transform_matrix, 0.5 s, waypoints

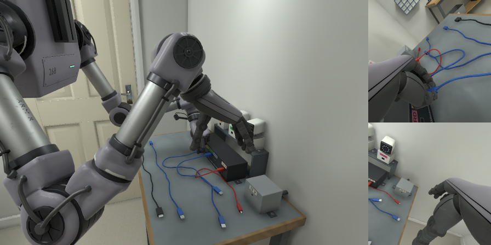R 488 -225 296, 0 0 -100, 100 0 0, 96, tips 15 -12 123, 26 105 124, 5 106 125, -16 106 122, -40 102 103. L 520 173 54, 9 -3 -100, -19 98 -5, 9, tips 16 -33 124, 21 -56 126, 5 -57 125, -12 -43 55, -28 -40 51. Base. Camera 362 -621 514, 11 92 -37, 99 -11 0
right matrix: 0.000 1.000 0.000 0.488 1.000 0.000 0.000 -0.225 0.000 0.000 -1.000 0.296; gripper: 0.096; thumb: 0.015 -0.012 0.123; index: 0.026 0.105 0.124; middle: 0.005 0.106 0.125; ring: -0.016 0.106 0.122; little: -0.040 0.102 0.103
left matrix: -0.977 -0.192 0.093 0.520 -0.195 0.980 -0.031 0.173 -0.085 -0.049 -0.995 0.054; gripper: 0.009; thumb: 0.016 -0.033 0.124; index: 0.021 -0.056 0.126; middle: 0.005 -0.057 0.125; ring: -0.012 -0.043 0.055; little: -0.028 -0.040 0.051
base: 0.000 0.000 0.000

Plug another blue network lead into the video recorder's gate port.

right matrix: 0.000 1.000 0.000 0.489 1.000 0.000 0.000 -0.225 0.000 0.000 -1.000 0.296
left matrix: -0.982 -0.187 0.022 0.533 -0.188 0.981 -0.050 0.173 -0.012 -0.053 -0.999 0.056; gripper: 0.000; thumb: 0.022 -0.069 0.107; index: 0.019 -0.033 0.115; middle: 0.005 -0.041 0.116; ring: -0.012 -0.042 0.056
